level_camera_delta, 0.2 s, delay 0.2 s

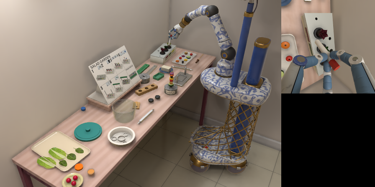R 280 984 2443, -54 82 21, -33 -44 84, 9, tips 0 -10 144, 13 5 145, -13 5 145. Base. Camera 2074, 0 55 84, 100 0 0

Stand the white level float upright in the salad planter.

R415531552536451486491t500502498i490498495m511498495 B500500500
